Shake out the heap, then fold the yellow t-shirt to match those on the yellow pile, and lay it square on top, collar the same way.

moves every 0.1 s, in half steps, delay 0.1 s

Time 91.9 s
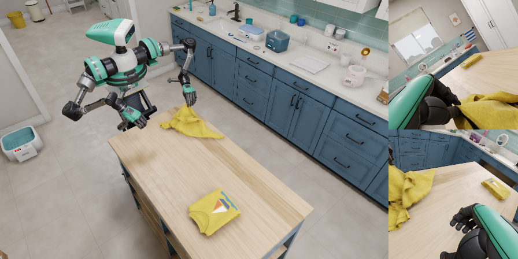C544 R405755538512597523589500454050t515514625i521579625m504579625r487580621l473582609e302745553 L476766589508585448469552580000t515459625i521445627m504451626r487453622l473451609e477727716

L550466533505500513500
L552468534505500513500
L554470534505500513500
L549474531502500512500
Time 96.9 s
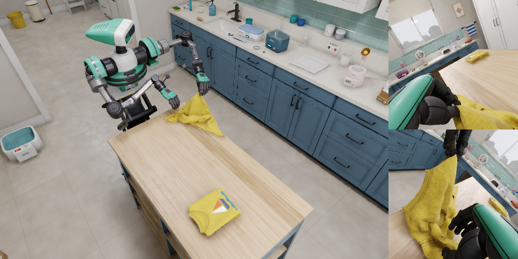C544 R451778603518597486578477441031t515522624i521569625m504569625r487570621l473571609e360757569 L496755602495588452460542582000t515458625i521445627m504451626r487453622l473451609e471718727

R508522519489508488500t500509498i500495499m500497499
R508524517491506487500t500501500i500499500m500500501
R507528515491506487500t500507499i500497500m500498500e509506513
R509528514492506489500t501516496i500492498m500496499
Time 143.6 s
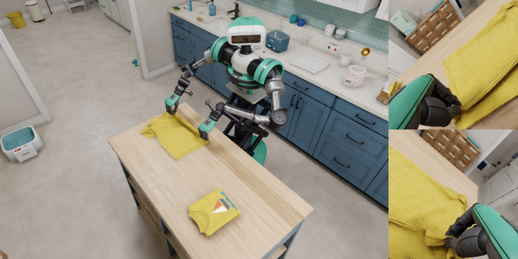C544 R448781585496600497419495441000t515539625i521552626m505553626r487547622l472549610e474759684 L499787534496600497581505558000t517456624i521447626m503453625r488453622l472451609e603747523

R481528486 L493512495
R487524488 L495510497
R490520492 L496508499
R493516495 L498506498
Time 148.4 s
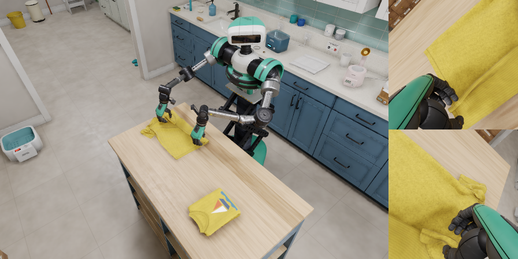C544 R439786578533591524426541446028t515525624i521569625m504569625r487569622l472571609e472751657 L494788530533591524574459554029t515475624i521431625m504431625r487431622l472429609e581744526

R478464484491500514500 L478464484491500514500
R478464484488500519500 L478462484487500517500
R478462482486500519500 L476460482486500519500
R477464478486500519500 L474460481486500519500
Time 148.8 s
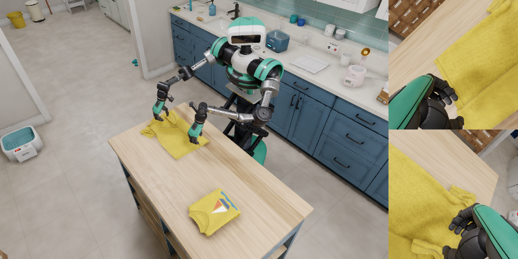C544 R435779575526595519423532444029t515524624i521569625m504569625r487569622l472572609e471748656 L489781527526595519577468555030t515476624i521431625m504430625r487430622l472428609e579742525

R477464478488500519500e493486504 L471462479488500519500e501484494
R482472481489500515500 L476470482491500514500
R485480489492500510500 L483478489492500512500
R493490493 L491488496
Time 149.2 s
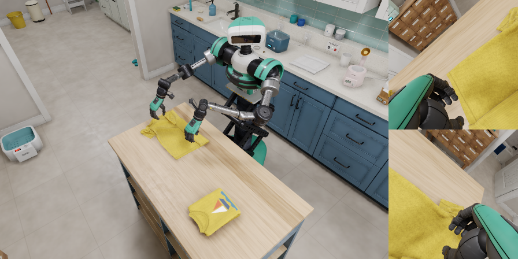C544 R430773570514599510420517442030t515524624i521569625m504569625r487569622l472572609e470746657 L483773522514599510580483557030t515476624i521431625m504430625r487430622l472428609e579739524

R498494498498500502500
hold
hold
R507500507497502505500t500502500i500498500m500497500r500496500l500497500
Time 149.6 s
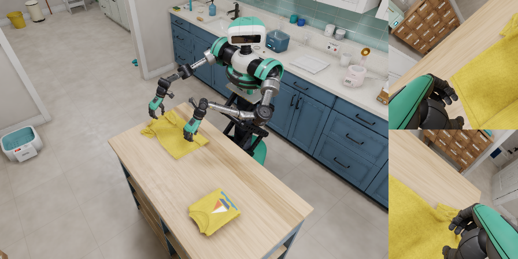C544 R429771569511599508420514442030t515524624i521569625m504569625r487569622l472572609e470745657 L482772521511599508581486558030t515476624i521431625m504430625r487430622l472428609e579739524

R517500515494502509500t500505500i500496500m500495500l500495500
R530502527491502514500
R538504535488502519500t500504500m500499500
R543506538484502524500t501518495i500491498m500496499
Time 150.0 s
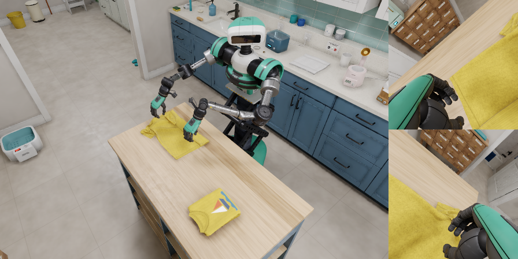C544 R431771572505600504419507442022t515528624i521566625m504565625r487566622l472568609e470749663 L482772521511599508581486558030t515476624i521431625m504430625r487430622l472428609e579739524

R544508536483502526500t500502500i500499500m500499500
R541510532483502526500t501511496i500494498m500496498
R537514529483502526500t499491502i500503501m500502500
R530518527483502526500i500503501m500502501
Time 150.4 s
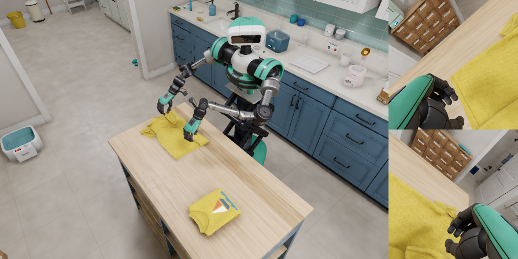C544 R439773579487599492418485444009t516537622i521561624m504562624r487565622l472567609e471756678 L482772522511599508581486558030t515476624i521431625m504430625r487430622l472428609e579739524

R525520523483502526500
R520522518483502526500
R515526513483502526500
R510540510483500526500
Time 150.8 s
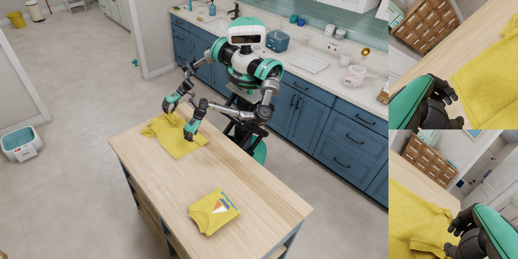C544 R444776583469593480422463449019t515530624i521564625m504564625r487565622l472567609e475761690 L482772521511599508581486558030t515476624i521431625m504430625r487430622l472428609e579739524

R507550507484500524500e525518532
R505552505490500518500
R502540502492500512500
R500524500
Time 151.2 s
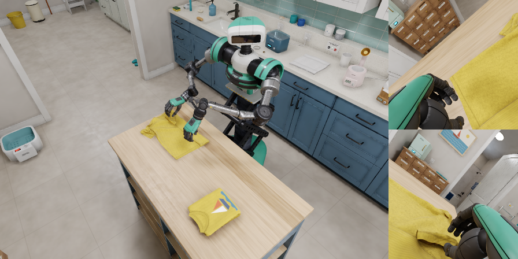C544 R445785584454584471430446454019t515530624i521564625m504564625r487565622l472567609e480764696 L482772521511599508581486558030t515476624i521431625m504430625r487430622l472428609e579738524

R500508500498500502500
hold
hold
hold
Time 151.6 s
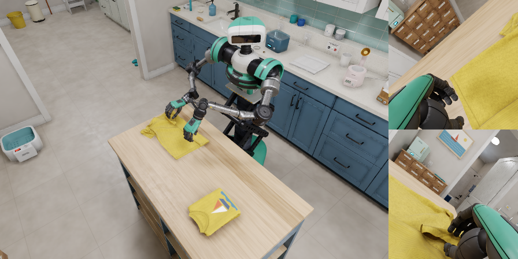C544 R445788584452582469431443455019t515530624i521564625m504564625r487565622l472567609e482766697 L482772521511599508581486558030t515476624i521431625m504430625r487430622l472428609e579738524

hold
R500500500
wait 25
R498502498
R495506495
R490506492
R488504492
R488500492
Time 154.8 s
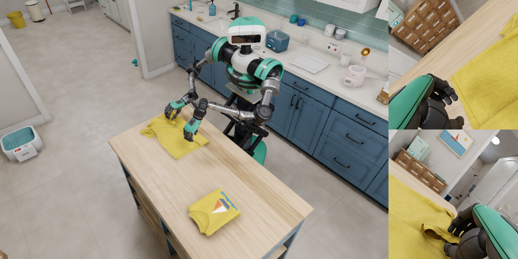C544 R443789583452582469431443455019t515530624i521564625m504564625r487565622l472567609e482766696 L482772521511599508581486558030t515476624i521431625m504430625r487430622l472428609e579738524

R490500492
hold
R498498498
hold
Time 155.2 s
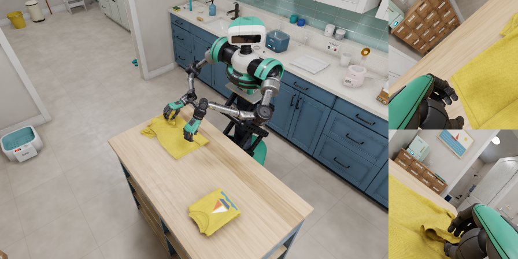C544 R441790582452582469431443455019t515530624i521564625m504564625r487565622l472567609e481766694 L482772521511599508581486558030t515476624i521431625m504430625r487430622l472428609e579738524

hold
Rm500499500r500498500
Rt500504500i500496500m500495500r500494500l500495500
Rr500494500
Ri500495500m500495500r500494499l500495500
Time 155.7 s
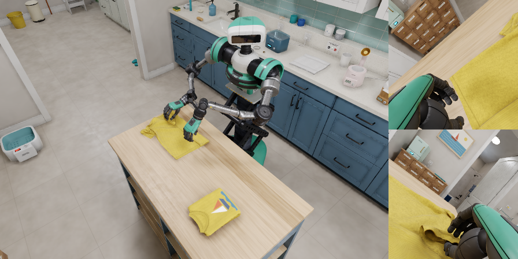C544 R441789582452582469431443455015t515532624i521562625m504561625r487562622l472564609e481766694 L482772521511599508581486558030t515476624i521431625m504430625r487430622l472428609e579738524

Rt500503500i500495500m500495500r500494499l500495500
R500500500t500503500i500495500m500495500r500494500
Rt500503500i500495500m500494500r500495500l500495500
Rt500504500i500495500m500494500r500495500l500495500
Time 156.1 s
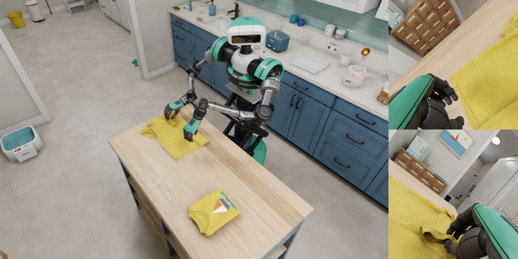C544 R441790582452582469431443455005t515535624i521556625m504555626r487554622l472558609e481766694 L482772521511599508581486558030t515476624i521431625m504430625r487430622l472428609e579738524

Ri500495500m500494500r500494500l500495500
Rt500504500i500494499m500494499l500495500
Rt500505500i500494498l500495500
hold
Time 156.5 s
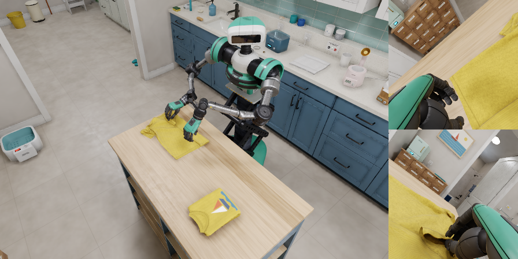C544 R441790582452582469431443455000t515537625i521551626m503549626r487548622l472552609e481766694 L482772521511599508581486558030t515476624i521431625m504430625r487430622l472428609e579738524

Rt501513496i499493498m501495498
Rt504531485i498483493m502490495
Rt507546472i497474487m502485492
Rt508548468i497472484m501484490
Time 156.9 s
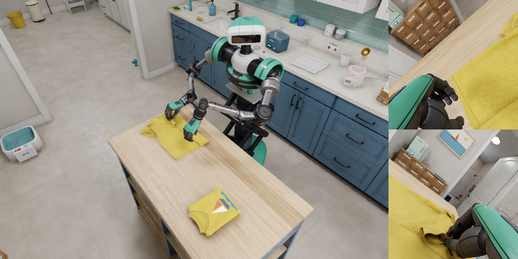C544 R441790582452582469431443455000t515539625i521550626m506549626r487547622l472549609e481766694 L482772521511599508581486558030t515476624i521431625m504430625r487430622l472428609e579738524

Rt507547469
hold
Ri496471484m502485491
hold
hold
Rt507542471
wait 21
R498498500501500496500
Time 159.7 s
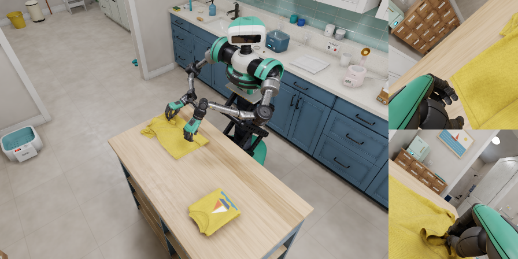C544 R441790582452582469431443455000t515544623i522551626m503548626r487547622l472549609e481766694 L482772521511599508581486558030t515476624i521431625m504430625r487430622l472428609e579738524

R498494498504500491500
R495490497509500486500
R493488495512500481500
R489486494515500474500
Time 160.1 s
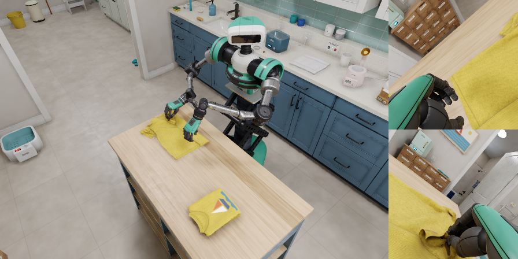C544 R441789582458587473427450453000t515544623i522551626m503548626r487547622l472549609e480765693 L482772522511599508581486558030t515476624i521431625m504430625r487430622l472428609e579738524

R488486492519500472500
R488488492520500469500e474476462
R488490492520500469500
R488494492520500469500
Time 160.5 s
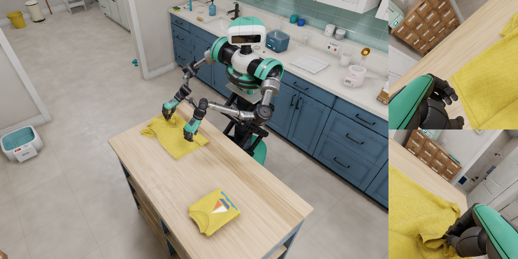C544 R439787581477596485419472448000t515545623i522551626m503548626r487547622l472549609e476762687 L482772521511599508580486558030t515476624i521431625m504430625r487430622l472428609e579738524

R488496492518500470500
R488498490518502470500t507541472
R486500491520502469500
R486502491520500469500
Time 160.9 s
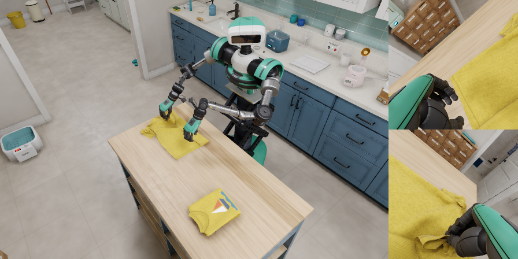C544 R438786579498600499416498446000t515545623i522551626m503548626r487547622l472549609e473758678 L482772522511599508580486558030t515476624i521431625m504430625r487430622l472428609e579738524

R486504491518500470500
R488506490518500470500
R488506490518500470500
R488508490517500474500
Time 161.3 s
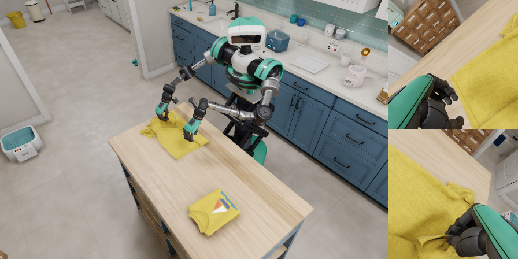C544 R436788578520597513419524447000t515546623i522552626m503548626r487547622l472549609e471754666 L482772521511599508580486558030t515476624i521431625m504430625r487430622l472428609e579738524

R488508492516500478500
R493508495511500483500
R495504497508500488500
R498502498
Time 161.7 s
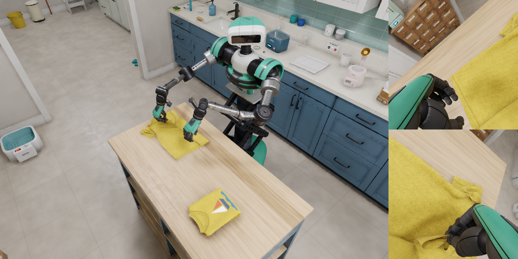C544 R435789576534591522424541450000t515546622i522552626m503548626r487547622l472549609e472749655 L482772521511599508580486558030t515476624i521431625m504430625r487430622l472428609e579738524

hold
hold
hold
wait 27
R498502498502500498500
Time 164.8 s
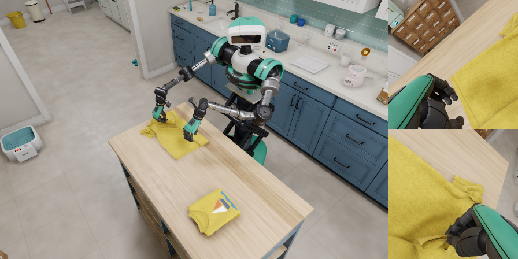C544 R434789576535591523424542451000t515546622i522552626m503548626r487547622l472549609e472748654 L482772521511599508581486558030t515476624i521431625m504430625r487430622l472428609e579738524

R493506495503500495500
R490508492505500493500
R491508494
R495502495502500498500
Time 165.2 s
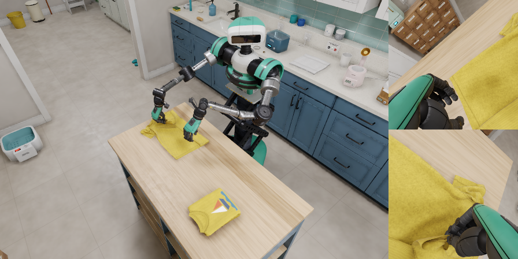C544 R433791575539589525426546452000t515546622i522552626m503548626r487547622l472549609e473746650 L482772521511599508580486558030t515476624i521431625m504430625r487430622l472428609e579738524

hold
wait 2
Rt507540473i495471484
Rt506535478i496474486m502488492r500501500l500501500
R500500500t502515492i498491496m501499496r500507500l499506501
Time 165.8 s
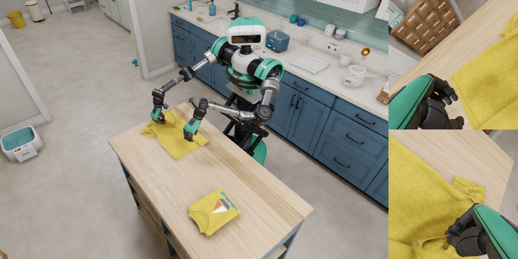C544 R433791575539588526426547452000t515546622i522552626m503548626r487547622l472549609e473745649 L482772521511599508581486558030t515476624i521431625m504430625r487430622l472428609e579738524

Rt500492501i499505499m501512500r500515501l500511501
Rt500484502i499512500m500513500r500510500l500511500
Rt499480503i499511499m501513500r501508500l500508500
Ri499506499m500506499l501506499
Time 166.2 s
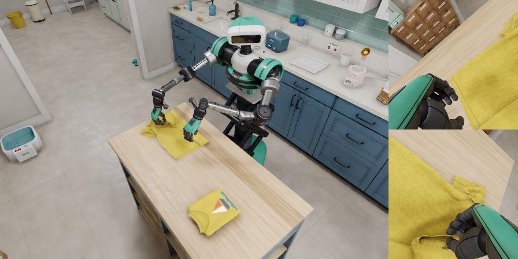C544 R433791575539588526426547452008t515537623i522561626m504560626r487560622l472560610e473745649 L482772521511599508581486558030t515476624i521431625m504430625r487430622l472428609e579738524

Rt500497501i500500499m500501500
Ri500498500r500501500
Rt501510498i500497499m500499499r500497500l500497500
Rt502519494i499492498m500496498r500496500l500496500
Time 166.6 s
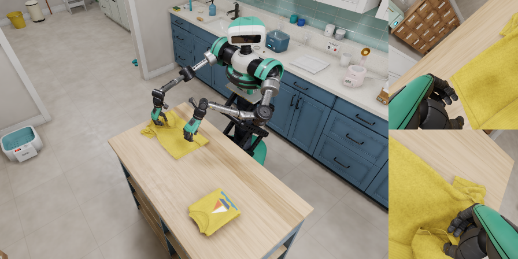C544 R433791575539588526426547452017t515531625i521563625m504563625r488563622l473565609e473745649 L482772521511599508581486558030t515476624i521431625m504430625r487430622l472428609e579738524

Rt502519493i499492497m500495498l500496500
Rt501510497i500495499m500497500
Rt500502500i500498500m500500501
Rt500501500i500499500
R496498499t500496501i500501500m500503500r500502500l500503501
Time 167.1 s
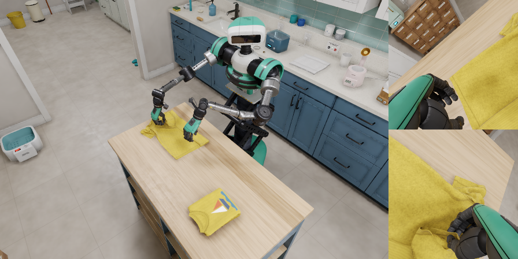C544 R433791575539588526426547452000t516544621i521559624m504559624r488559622l473560609e473745649 L482772521511599508581486558030t515476624i521431625m504430625r487430622l472428609e579738524

R491494496t499487503i500506501m500507501r499507500l500508501
R485488489498500502500t499481503i500510501m500509501r500510500l500509500
R483484485497500505500r500508500l500508499
R483480485492500512500
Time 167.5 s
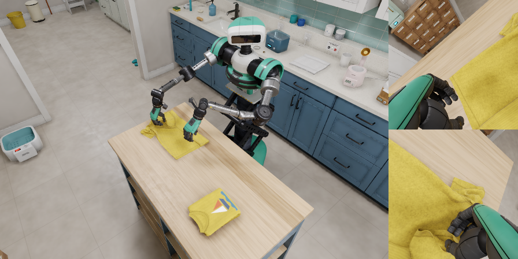C544 R431790574539589525426546452017t515533624i521564625m504566625r487565622l473567610e473744647 L482772521511599508580486558030t515476624i521431625m504430625r487430622l472428609e579738524

R483474487488498519500l500502500
R483470489484498524500
R483468489483498526500
R487464488481496526500
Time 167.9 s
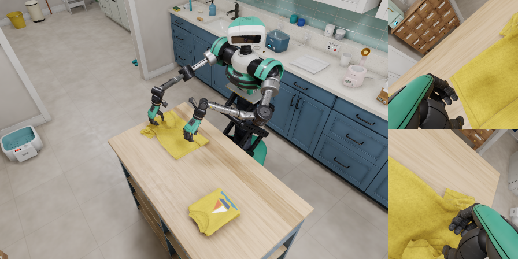C544 R427785570528594519422534448029t515525624i521569625m504569625r488569622l473572609e472744649 L482772521511599508581486558030t515476624i521431625m504430625r487430622l472428609e579738524

R487460488481496528500e488506539
R490456490481496528500
R490454490483496526500
R492462491486498519500
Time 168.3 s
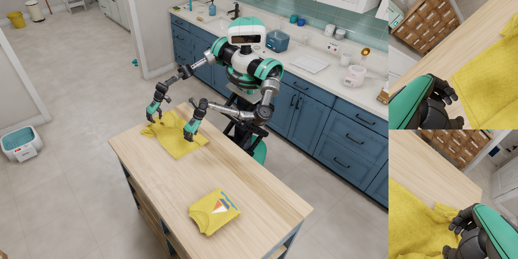C544 R423777568508599506419510443029t515525624i521569625m504569625r488569622l473572609e470745657 L482772521511599508581486558030t515476624i521431625m504430625r487430622l472428609e579739524

R495474495491498514500
R498488498495498507500
R500496500
hold
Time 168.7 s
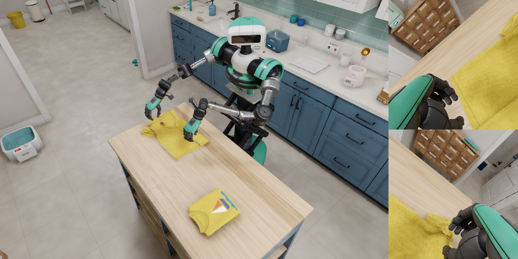C544 R422772566497600499419497441029t515525624i521569625m504569625r488569622l473572609e469746660 L482772521511599508581486558030t515476624i521431625m504430625r487430622l472428609e579739524

hold
B502500500
B509500500
B518500500
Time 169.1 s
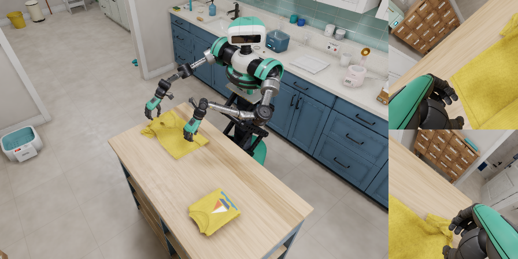C544 R421771566497600498419497441029t515525624i521569625m504569625r488569622l473572609e469746660 L482772521511599508581486558030t515476624i521431625m504430625r487430622l472428609e579739524

R497504496500500500500 B525500500
B527500500
B525500500
B518500500
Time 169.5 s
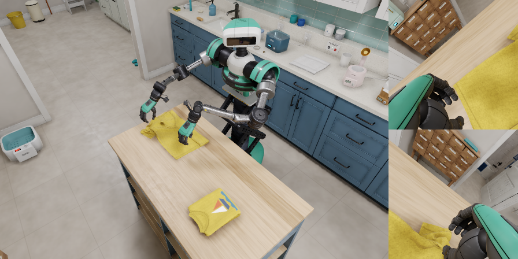C544 R413772559498600498419497441029t515525624i521569625m504569625r488569622l473572609e462746655 L473772515511599508580486558030t515476624i521431625m504430625r487430622l472428609e572739519

B509500500
hold
hold
hold
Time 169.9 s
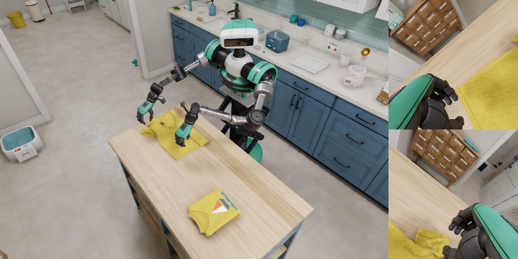C544 R411772558497600498419497441029t515525624i521569625m504569625r488569622l473572609e458746651 L471772513511599508580486558030t515476624i521431625m504430625r487430622l472428609e568738516

hold
hold
R497502496500498500500t500502500m500499500r500498500l500498500 L493502495t500498500i500501500r500501500l500501500
R497502495500494500500t501511498i500495499m500497499 L486504491498500502500t501491498i500504499m500502499
